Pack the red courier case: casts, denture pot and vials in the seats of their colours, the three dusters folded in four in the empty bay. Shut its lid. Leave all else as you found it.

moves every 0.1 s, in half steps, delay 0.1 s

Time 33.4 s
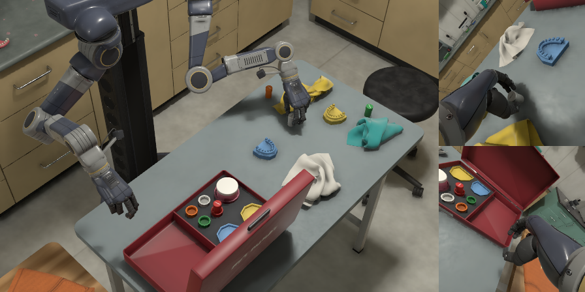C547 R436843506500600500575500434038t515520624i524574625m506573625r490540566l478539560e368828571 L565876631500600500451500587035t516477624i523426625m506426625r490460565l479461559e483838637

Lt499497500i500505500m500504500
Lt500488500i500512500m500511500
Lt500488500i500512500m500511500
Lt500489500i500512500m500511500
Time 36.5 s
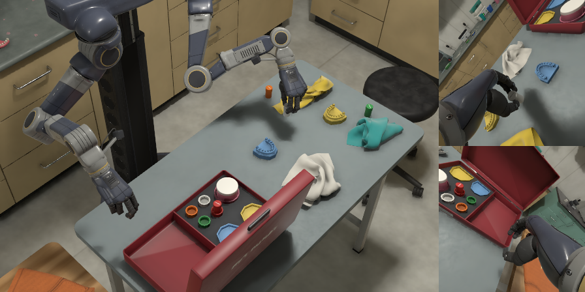C547 R436843506500600500575500434038t515520624i524574625m506573625r490540566l478539560e368828571 L558856623500600500459500591019t515470624i524436625m506436625r490457556l478458551e483834632

L455482451499512502500
L452484449500514500500
L450486448498514499500e460494500
L448488447497514501500e461490498
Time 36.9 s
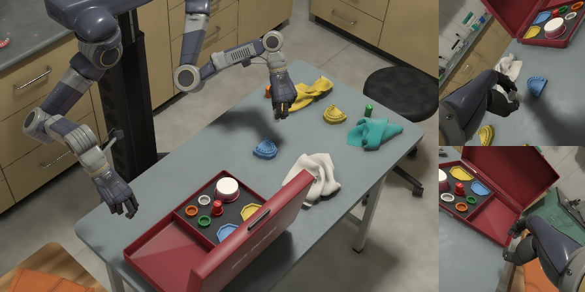C547 R436843506500600500575500434038t515520624i524574625m506573625r490540566l478539560e368828571 L548852612500600500468500595019t515470624i524436625m506436625r490457556l478458551e475833632

L449488445499514502500
L450488443500512500500
L451490446500512500500
L450492448499514502500e470492503
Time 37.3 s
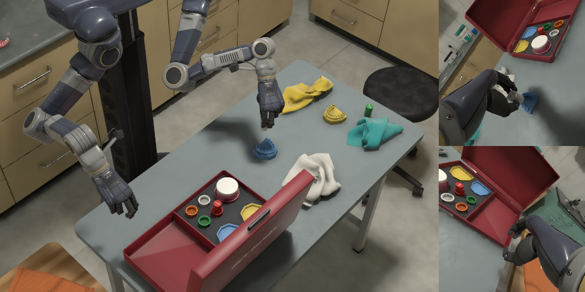C547 R436843506500600500575500434038t515520624i524574625m506573625r490540566l478539560e368828571 L537850599500600500478500598019t515470624i524436625m506436625r490457556l478458551e467831632

L452496449497512501500e470490501
L455498448498510499500e472492502
L456498446500510500500e477492502
L456498446500510500500e481490502
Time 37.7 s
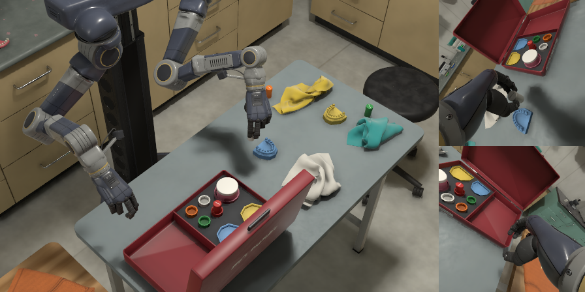C547 R436843506501600500575500434038t515520624i524574625m506573625r490540566l478539560e368828571 L526849587500600500487500599019t515470624i524436625m506436625r490457556l478458551e461830633

L456500444500510500500e482490500
L455500443498510499500t502493499i499505499e483490498
L456500442498510499500e487490495
L456500442500510500500e490486493
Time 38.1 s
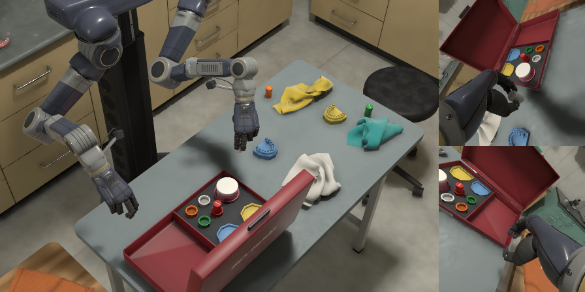C547 R436843506500600500575500434038t515520624i524574625m506573625r490540566l478539560e368828571 L516849574500600500495500600019t515470624i524436625m506436625r490457556l478458551e457828632

L457500443499510502500e491484491
L459500443497508501500e494486490
L460500446498508499500e496486489
L460500446498510499500e497484487
